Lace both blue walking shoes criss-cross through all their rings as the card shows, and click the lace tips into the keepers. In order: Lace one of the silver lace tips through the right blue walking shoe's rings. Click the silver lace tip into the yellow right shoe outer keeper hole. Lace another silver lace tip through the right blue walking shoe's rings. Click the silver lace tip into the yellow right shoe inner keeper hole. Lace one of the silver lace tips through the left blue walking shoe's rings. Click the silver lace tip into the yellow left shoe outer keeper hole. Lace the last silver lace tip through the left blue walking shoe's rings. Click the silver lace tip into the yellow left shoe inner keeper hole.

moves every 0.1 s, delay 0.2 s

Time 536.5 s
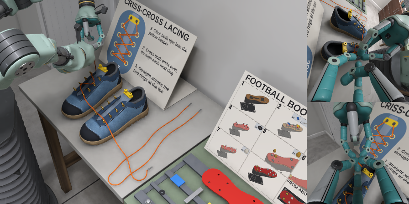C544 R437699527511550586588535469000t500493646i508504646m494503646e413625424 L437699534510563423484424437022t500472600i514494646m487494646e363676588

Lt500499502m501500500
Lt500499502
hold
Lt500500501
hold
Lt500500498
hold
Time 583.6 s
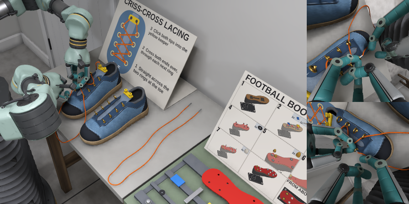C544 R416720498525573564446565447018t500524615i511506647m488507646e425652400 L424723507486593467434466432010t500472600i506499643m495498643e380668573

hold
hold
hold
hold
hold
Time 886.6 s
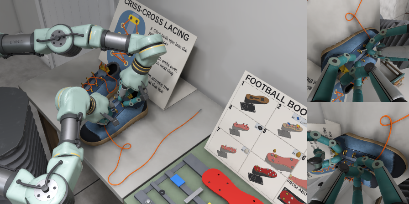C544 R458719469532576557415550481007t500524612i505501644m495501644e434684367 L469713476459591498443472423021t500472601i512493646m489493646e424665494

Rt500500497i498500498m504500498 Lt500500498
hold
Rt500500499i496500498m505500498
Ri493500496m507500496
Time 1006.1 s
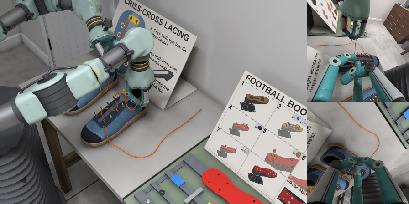C544 R484706469500600500442500418000t500491647i505504645m493503646e433653420 L461694499539546420450438440021t500472601i512493647m488493646e383681586

R489471508 L502497494477489509500
R488473509 L502497493477489509500t500500498
R488476509 L502498493478489509500
R488479508 L502498492478489509500
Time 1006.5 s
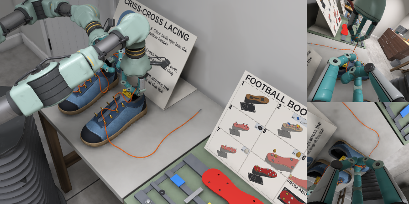C544 R482697472501600500442501418000t500491647i505504645m493503646e430648423 L462693497546529416464419453021t500472603i512493647m488493646e380688588

R488483507 L502498491477489509500
R490486506 L503498489477489509500
R491489505 L504498487477488509500t500500501
R492492504 L506498485478489509500t500500502
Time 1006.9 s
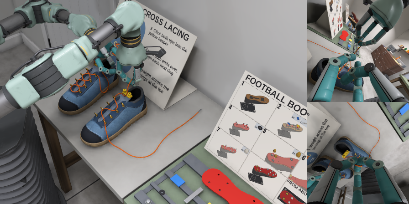C544 R479691475501600500442501418000t500491647i505504645m493503646e427645427 L463692495553515416477408469021t500472601i512493647m488493646e378693588

R493493503 L506496483479490508500e515471495
R494494502 L506497484482491507500
R495495501 L505498488486492505500
R496496500 L503499492491494504500t500500498
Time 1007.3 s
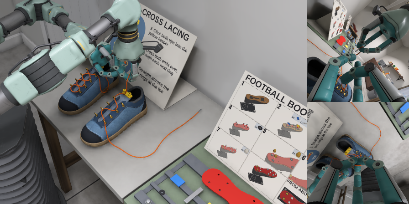C544 R477687477500600500442500418000t500491647i505504645m493503646e425643430 L466692491563498422491401495021t500472603i512493647m488493646e380688587

hold
R497499499
hold
hold
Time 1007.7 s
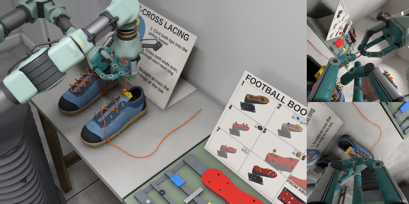C544 R476686478500600500442500418000t500491647i505504645m493503646e424643431 L467692489568494427496400505021t500472601i512493647m488493646e384684585

Lt500500501
Lt500500502
hold
hold
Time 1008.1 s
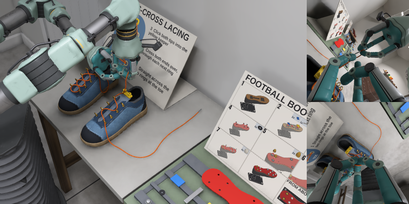C544 R476686478500600500442500418000t500491647i506504645m493503646e424643431 L467692489568494427496400505021t500472601i512493647m488493646e384683585

hold
Lt500500498
hold
hold
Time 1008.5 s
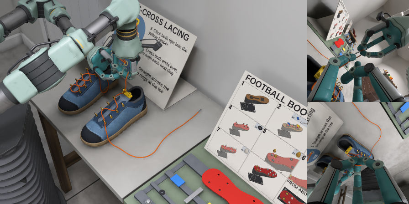C544 R476686478500600500442500418000t500491647i506504645m493503646e424643431 L467692489568494427496400505021t500472603i512493647m488493646e384683585

hold
hold
L502498496t500500501
L505498493500500499500t500500502
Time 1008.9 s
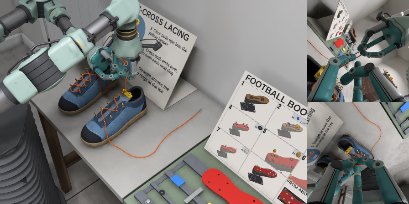C544 R476686478500600500442500418000t500491647i506504645m493503646e424643431 L467692489568494427496400505021t500472601i512493647m488493646e384683585

L509498488500500498500
R498499498 L511498486500500497500
L511498486
L509498488t500500498
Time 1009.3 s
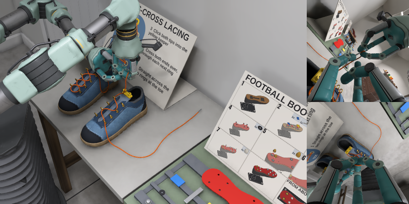C544 R476686478500600500442500418000t500491647i506504645m493503646e424643431 L469691487568493427495400505021t500472602i512493647m488493646e386684584

L507498491
L504499493
hold
L500499497
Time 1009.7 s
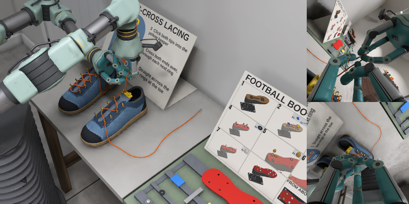C544 R476686478500600500442500418000t500491647i506504645m493503646e424643431 L473691483568492427493400505021t500472601i512493647m488493646e390684581

Lt500500501
Lt500500502
hold
hold
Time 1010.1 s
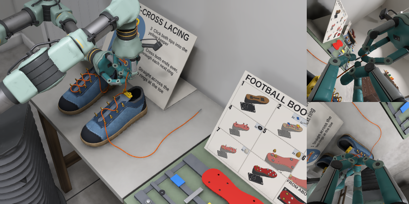C544 R476686478500600500442500418000t500491647i506504645m493503646e424643431 L473691482568492427493400505021t500471601i512493647m488493646e391684580

hold
Lt500500498
L499498498
hold
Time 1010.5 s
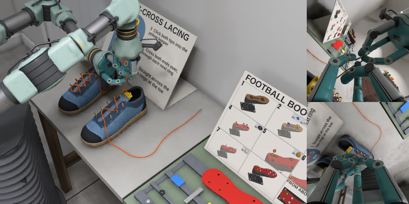C544 R476686478500600500442500418000t500491647i506504645m493503646e424643431 L473691482568492427493400505021t500472603i512493647m488493646e391684580

hold
hold
Lt500500501
Lt500500502
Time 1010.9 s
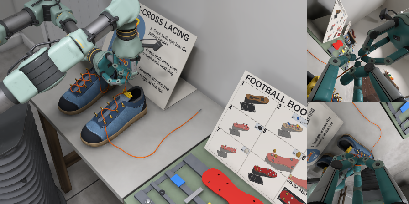C544 R476686478500600500442500418000t500491647i506504645m493503646e424643431 L473691482568492427493400505021t500472601i512493647m488493646e391684580

hold
hold
hold
Lt500500498
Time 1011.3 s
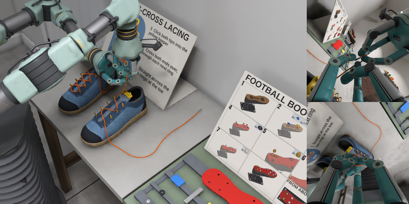C544 R476686478500600500442500418000t500491647i506504645m493503646e424643431 L473691482568492427493400505021t500472602i512493647m488493646e391684580

hold
Li495503500m505503500
Li490505496m510506496
Li491505496
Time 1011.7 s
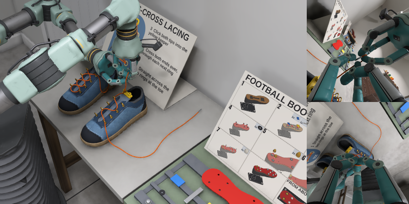C544 R476686478500600500442500418000t500491647i506504645m493503646e424643431 L473691482568492427493400505021t500472601i512493647m488493647e391684580

Lt500500501i492504495m508504495
Lt500500502i489505493m511505494
Lm510504494
Li495501497m505501497
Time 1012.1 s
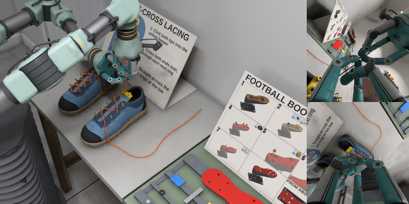C544 R476686478500600500442500418000t500491647i506504645m493503646e424643431 L473691482568492427493400505011t500471601i506498645m495498644e391684580

Li496499499m503499499
Lt500500498i496499499m503499499
hold
Lt500501498i496500498
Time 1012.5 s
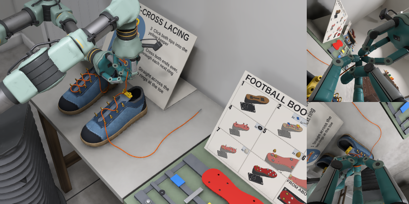C544 R476686478500600500442500418000t500491647i506504645m493503646e424643431 L473691482568492427493400505011t500472602i506499644m494499644e391684580

hold
hold
Lt500500501
Li505494502m494494502
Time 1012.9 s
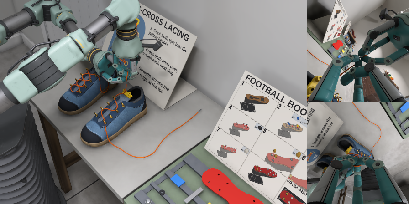C544 R476686478500600500442500418000t500491647i506504645m493503646e424643431 L473691482568492427493400505011t500472600i507499645m494499644e391684580

Lt500499502
hold
hold
Lt500500498
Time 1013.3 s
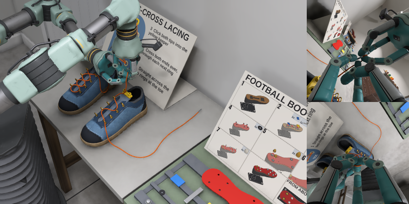C544 R476686478500600500442500418000t500491647i506504645m493503646e424643431 L473691482568492427493400505019t500472602i510494646m490494646e391684580

Lt500501498
hold
hold
hold
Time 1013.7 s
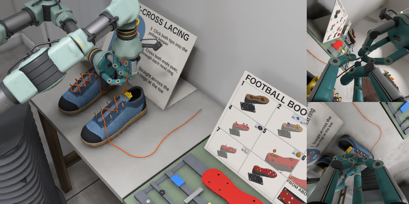C544 R476686478500600500442500418000t500491647i506504645m493503646e424643431 L473691482568492427493400505021t500472600i511493647m488493646e391684580

Lt500500501
hold
Lt500499502
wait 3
L498496499t500501498
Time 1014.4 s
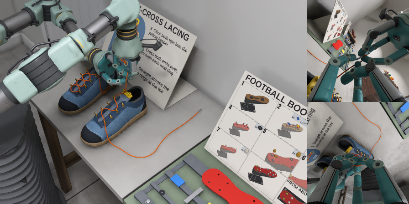C544 R476686478500600500442500418000t500491647i506504645m493503646e424643431 L473691482568492427493400505021t500472602i512493647m488493646e391684580

L497495500
L497495501
hold
hold
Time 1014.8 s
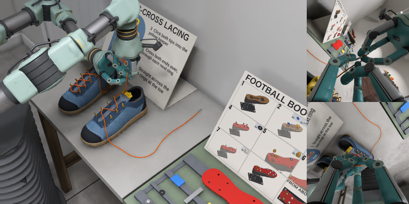C544 R476686478500600500442500418000t500491647i506504645m493503646e424643431 L473691483568492427493400505021t500472601i512493647m488493646e391684580

Lt500499501
L499498498
Lt500499501
Lt500500501
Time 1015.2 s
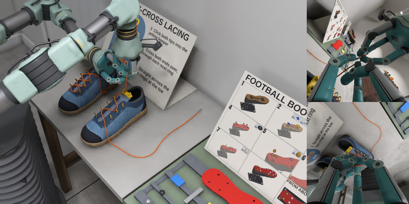C544 R476686478500600500442500418000t500491647i506504645m493503646e424643431 L473691483568492427493400505021t500472601i512493647m488493646e391684581

hold
Lt500501498
hold
L499499498
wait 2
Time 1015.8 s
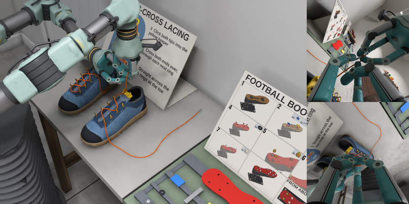C544 R476686478500600500442500418000t500491647i506504645m493503646e424643431 L473691483568492427493400505021t500472600i512493647m488493646e391684581

Lt500500501
L498499499t500499502
Lt500499502
hold
Li491506496m510506496
Lt500501498
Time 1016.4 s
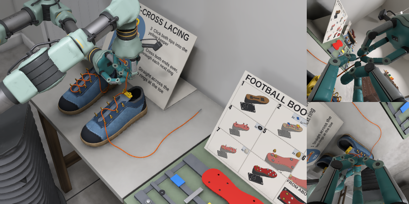C544 R476686478500600500442500418000t500491647i506504645m493503646e424643431 L473691483568492427493400505021t500472602i512493647m488493646e391684581

hold
hold
hold
hold
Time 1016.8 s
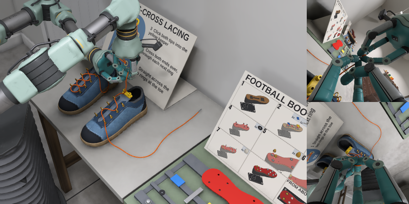C544 R476686478500600500442500418000t500491647i506504645m493503646e424643431 L473691483568492427493400505011t500472600i506498644m494498644e391684581

Lt500500501m504500499
Lt500499502
hold
hold
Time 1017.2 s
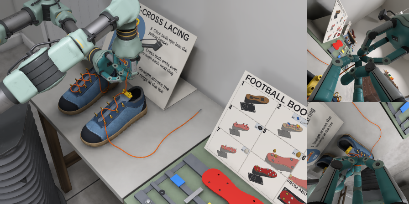C544 R476686478500600500442500418000t500491647i506504645m493503646e424643431 L473691483568492427493400505011t500472601i507498644m494498644e391684581

Li493501497m506501497
Lt500501498i489501495m509501495
Li486501493m512502493
Li483501491m514502491
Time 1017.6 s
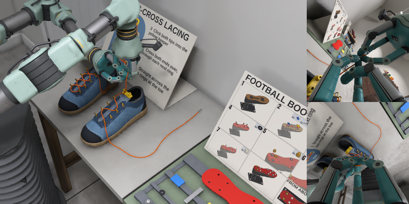C544 R476686478500600500442500418000t500492647i506504645m493503646e424643431 L473691483568492427493400505011t500472602i506498644m494498645e391684581

Li482501490m516502490
Li482501489m518502489
Lt500500501i496501498m502500500
Lt500499501m506501497
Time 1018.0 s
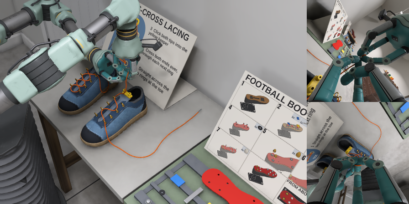C544 R476686478500600500442500418000t500492647i506504645m493503646e424643431 L473691483568492427493400505009t500472600i504498644m495498644e391684581

Lt500499502i495502497m509502496
Li493502495m512502493
Li490502494m514502492
Lt500501498i488502492m515501491
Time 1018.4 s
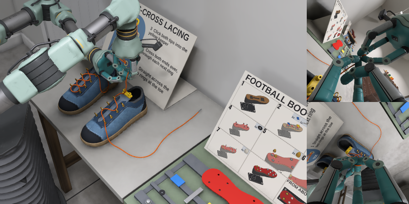C544 R476686478500600500442500418000t500492647i506504645m493503646e424643431 L473691483568492427493400505010t500472602i505499644m495499644e391684581

Li485501491m516501490
L499498498
Li496500498m503500498
Li493500498m505500497
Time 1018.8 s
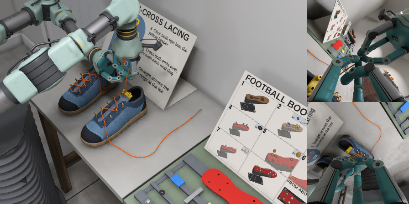C544 R476686478500600500442500418000t500492647i506504645m493503646e424643431 L473691483568492427493400505009t500472601i505499644m496499644e391684581

Li490500497m507500496
Lt500499501i488500495m510501494
Lt500499502i487501494m513501492
Li486501492m517502490
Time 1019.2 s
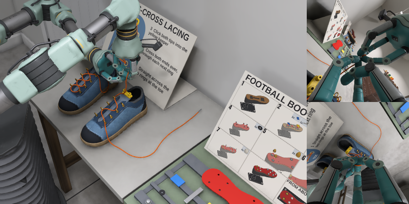C544 R476686478500600500442500418000t500492647i506504645m493503646e424643431 L473691483568492427493400505010t500472600i504498644m494498644e391684581

hold
hold
Rt500495500i506503501m495503501
hold
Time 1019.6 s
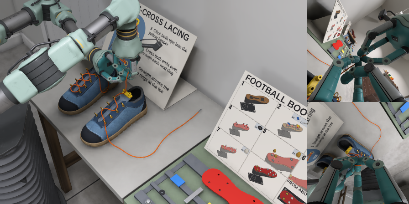C544 R476686478500600500442500418000t500492647i506504645m493503646e424643431 L473691483568492427493400505010t500472602i504498644m494498644e391684581

Rm496503501
hold
hold
hold
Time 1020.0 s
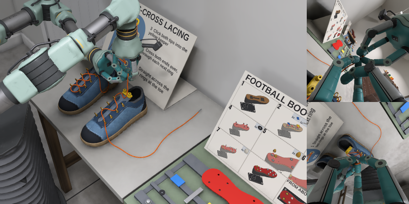C544 R476686478500600500442500418010t500487647i511506646m489506647e424643431 L473691483568492427493400505010t500471602i504498644m494498644e391684581

hold
hold
hold
hold
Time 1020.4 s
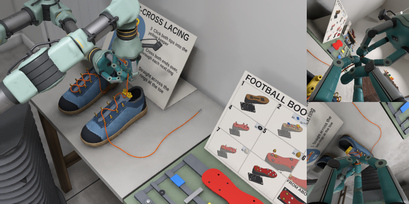C544 R476686478500600500442500418011t500487647i511507646m488507647e424643431 L473691483568492427493400505010t500472602i504498644m494498644e391684581

hold
hold
hold
R497500497
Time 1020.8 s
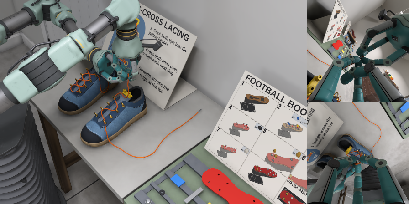C544 R476686478500600500442500418011t500487647i511507646m488507647e424643431 L473691483568492427493400505010t500471602i504498644m494498644e391684581

hold
hold
hold
hold
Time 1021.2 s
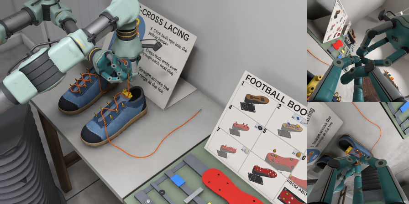C544 R476686478500600500442500418011t500487647i511507646m488507647e425643431 L473691483568492427493400505010t500471602i504498644m494498644e391684581

hold
R497499498501498500500
R497499498503495500500
R497499499506490500500
R497499499508487499500
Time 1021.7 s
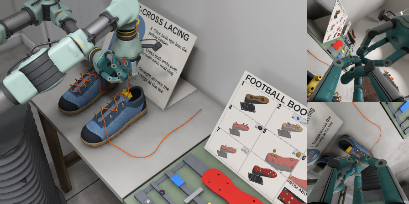C544 R476687478500600500443501418011t500487647i511507646m488507647e425643430 L473691483568492427493400505010t500471602i504498644m494498644e391684581

R497500499509485499500
R497499499509484499500
R497499499510484500500
R497499499510484500500
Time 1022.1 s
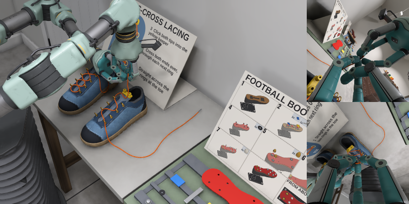C544 R475687478500600508454507412011t500487647i512507646m488507647e427642424 L473691483568492427493400505010t500471602i504498644m494498644e391684581

R497499499510484500500
R497499499509484500500
R497499499510483500500
R498499499509484500500
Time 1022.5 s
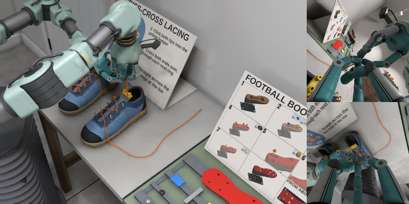C544 R475687479498598518471517406011t500487647i512507646m489507647e429643416 L473691483568492427493400505010t500472602i504498644m494498644e391684581

R498500499509486499500
R498501500507489499500
R498501499505493500500
R498501499502496500500
